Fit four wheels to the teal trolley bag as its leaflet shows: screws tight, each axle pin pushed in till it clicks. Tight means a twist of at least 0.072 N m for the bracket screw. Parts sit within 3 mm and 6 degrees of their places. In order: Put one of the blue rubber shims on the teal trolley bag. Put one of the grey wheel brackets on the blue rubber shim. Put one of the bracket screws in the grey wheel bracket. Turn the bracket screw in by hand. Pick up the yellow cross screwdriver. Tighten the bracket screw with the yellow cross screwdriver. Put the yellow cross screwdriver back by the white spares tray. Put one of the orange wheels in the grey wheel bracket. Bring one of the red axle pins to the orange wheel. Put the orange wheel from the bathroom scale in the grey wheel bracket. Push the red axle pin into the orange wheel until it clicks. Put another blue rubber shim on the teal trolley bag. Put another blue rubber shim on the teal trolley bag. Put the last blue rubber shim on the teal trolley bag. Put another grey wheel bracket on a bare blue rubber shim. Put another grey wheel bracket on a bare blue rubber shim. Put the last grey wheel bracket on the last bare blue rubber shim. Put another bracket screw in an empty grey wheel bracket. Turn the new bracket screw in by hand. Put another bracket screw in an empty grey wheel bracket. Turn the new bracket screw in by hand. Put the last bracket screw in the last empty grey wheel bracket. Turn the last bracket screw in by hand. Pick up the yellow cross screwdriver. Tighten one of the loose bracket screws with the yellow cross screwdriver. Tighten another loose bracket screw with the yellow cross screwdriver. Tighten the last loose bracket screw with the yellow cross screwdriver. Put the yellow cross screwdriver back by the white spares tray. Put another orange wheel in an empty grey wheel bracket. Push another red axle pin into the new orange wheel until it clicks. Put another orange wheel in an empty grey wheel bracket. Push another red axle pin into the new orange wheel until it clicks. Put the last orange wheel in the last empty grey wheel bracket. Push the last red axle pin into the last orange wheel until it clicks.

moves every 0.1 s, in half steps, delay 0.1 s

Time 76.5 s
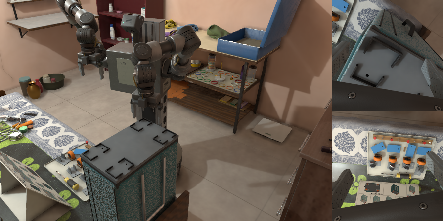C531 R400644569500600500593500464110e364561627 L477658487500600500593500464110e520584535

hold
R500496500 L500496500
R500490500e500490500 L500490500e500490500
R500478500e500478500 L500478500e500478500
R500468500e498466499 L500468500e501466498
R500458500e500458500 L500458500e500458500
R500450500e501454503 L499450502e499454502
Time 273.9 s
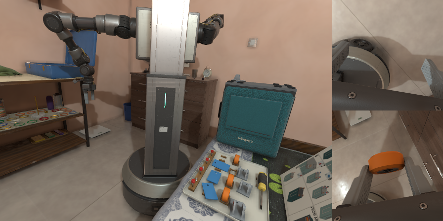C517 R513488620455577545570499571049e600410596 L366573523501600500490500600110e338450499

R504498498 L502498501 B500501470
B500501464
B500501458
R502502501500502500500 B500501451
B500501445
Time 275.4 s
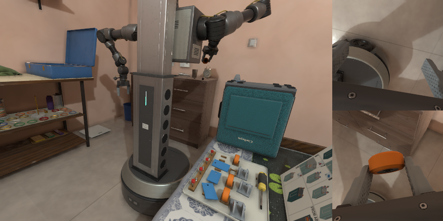C517 R589488582495577564600499509049e640410507 L413573602500600499556500583110e377451602

B501501415
B501501416
B501501418
B501501421
R500500500 B501501427
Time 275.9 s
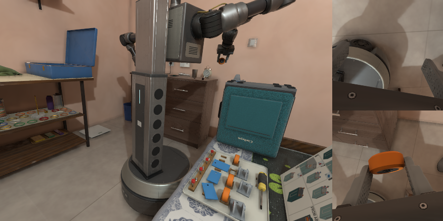C517 R610488551514577563598499479049e637410464 L448573622500600499579500562110e414451633

B501501430
B501502436
B501502441
L498500499 B501502446
R499500502 B501502454
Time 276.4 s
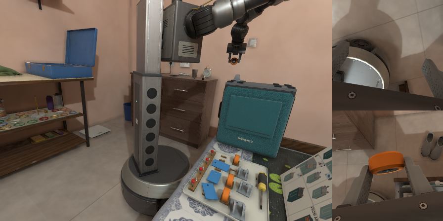C517 R620488522529577557590499456049e626410433 L481573630500600499591500540110e448451649

B501502460
B501502468
L497500500500498500500 B501502476
B500502483
R499500502 B500502491
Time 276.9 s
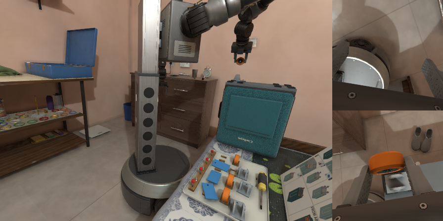C517 R622488510534577554585499447049e618410420 L494573632500600499595500532110e465451653

hold
hold
hold
hold
hold
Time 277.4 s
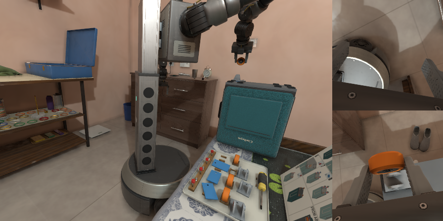C517 R622488510534577554585499447049e618410419 L494573632500600499595500532110e466451653

R496518492 B500500500
R491540486
R487556481
R488558479
R491546486
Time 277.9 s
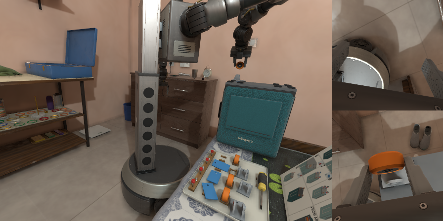C517 R620498507534577554585499447049e621418419 L494573632500600499595500532110e466451654

R496526495
R498510499
R500504500499502502500
hold
R500500500500500500500
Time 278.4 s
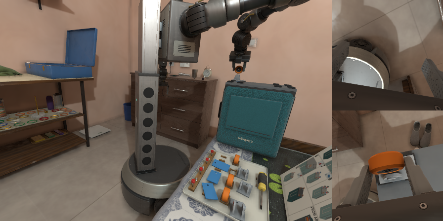C517 R619501506534577554585499447049e622421419 L494573632500600499595500532110e466451653

hold
hold
R500504500
R497512500
R498530499
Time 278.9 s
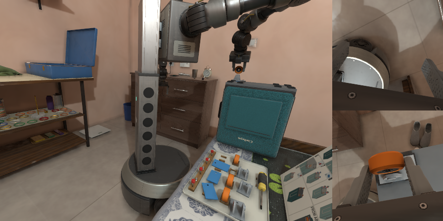C517 R619502507534577554585499447049e622422419 L494573632500600499595500532110e466451653

R500544500e511536505
R501544498e510540503
R500532500e508530503
R501518498
R500508500
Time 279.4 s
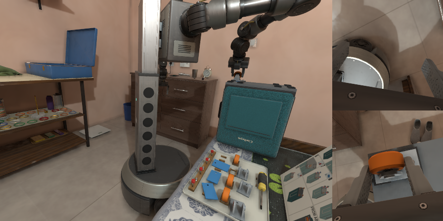C517 R619511507534577554585499447049e625430420 L494573632500600499595500532110e466450653

R500502500
hold
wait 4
R500500497
hold
hold
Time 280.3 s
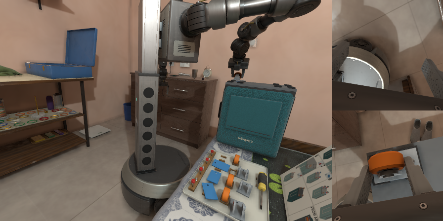C517 R619512506534577554585499447049e625431419 L494573632500600499595500532110e466450654

hold
R500500500500500500510
R500500500500500500508
hold
hold
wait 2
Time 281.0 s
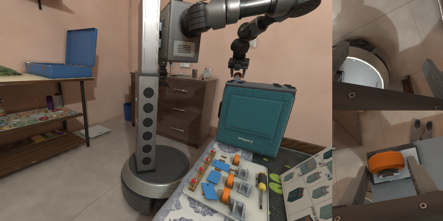C517 R619512506534577554585499447057e625431419 L494573632500600499595500532110e466450654

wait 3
R500496500
R500486500
R498470499
R495448494
R492430484
R494430461503496502500
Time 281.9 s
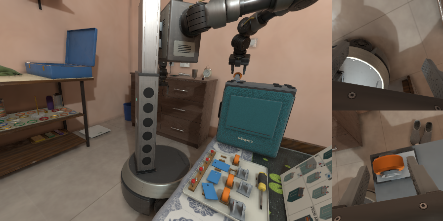C517 R618500504534577554585499447057e622422418 L494573632500600499595500532110e466450654

R495446435509492504500
R494474412514488508500e435528330
R491492403519484508500e409520326
R485506401521482508500e390548327
R479514399524480508500e372596332
